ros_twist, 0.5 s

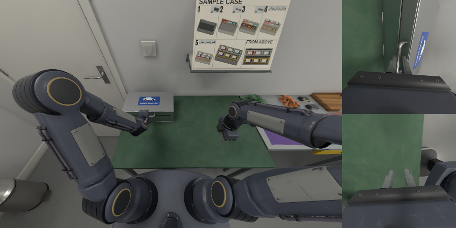R 319 -262 157, 0 0 -100, -100 0 0, 30. L 494 155 109, 77 1 -64, 64 1 77, 14. Base. Head 0 52. Camera 47 0 706, 61 0 -79, 0 -100 0

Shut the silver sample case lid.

right_twist: {linear: {x: 0.000, y: 0.000, z: 0.000}, angular: {x: 0.00, y: 0.00, z: 0.00}}
right_gripper: {position: 0.030}
left_twist: {linear: {x: -0.003, y: 0.000, z: -0.018}, angular: {x: 0.00, y: 0.02, z: 0.00}}
left_gripper: {position: 0.014}
cmd_vel: {linear: {x: 0.000, y: 0.000}, angular: {z: 0.000}}
head: {pan: 0.00, tilt: 0.00}
